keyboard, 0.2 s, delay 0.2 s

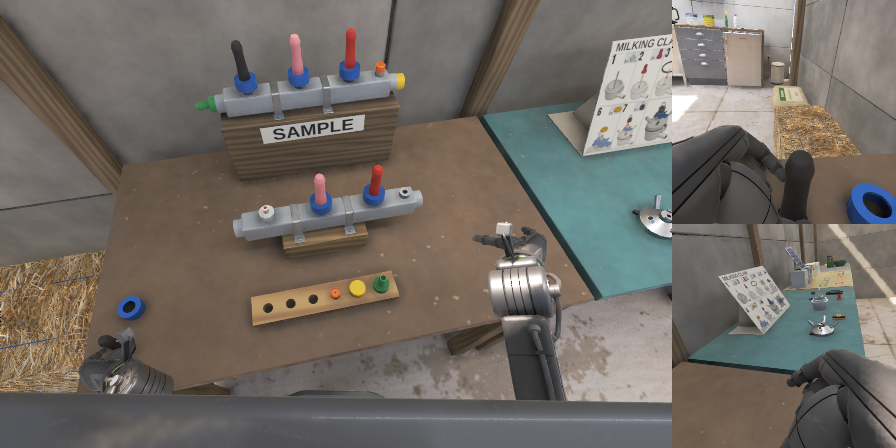R 316 524 306, -15 67 73, 98 0 19, 60, tips 13 -11 103, 13 88 104, 5 37 62, -9 33 55, -18 32 51. L -436 665 129, -26 72 64, 93 0 38, 25, tips 13 -12 104, 12 -63 105, 6 -36 62, -8 -34 55, -18 -33 50. Base. Head 1 58. Camera 710, 0 85 53, 100 0 0

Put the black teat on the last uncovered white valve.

R> x1 L> f1 w1 x9 thumb 0 -2 0 index 0 3 0
